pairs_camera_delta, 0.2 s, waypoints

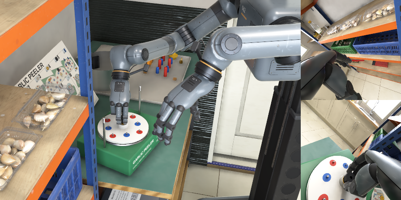R -96 62 1428, -3 84 55, -6 54 -84, 22, tips 16 27 123, 25 65 124, 6 65 125, -13 41 59. L 68 59 970, -3 84 55, 81 -30 50, 96, tips 17 13 122, 29 -106 123, 6 -107 125, -18 -107 121. Base. Camera 958, 3 -84 -54

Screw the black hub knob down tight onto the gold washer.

R: position x=+0 y=+0 z=-2 rotation rx=-1.8 ry=+37.4 rz=+24.3 grip=-15 thumb thumb_x=+4 thumb_y=+34 thumb_z=-14 index index_x=-1 index_y=-17 index_z=-6 middle middle_x=+0 middle_y=-18 middle_z=-8 ring ring_x=+0 ring_y=+1 ring_z=-1 | L: position x=+0 y=+0 z=+0 rotation rx=+0.0 ry=+0.1 rz=+0.0 | base forward=+0 left=+0 turn_left=+0.0
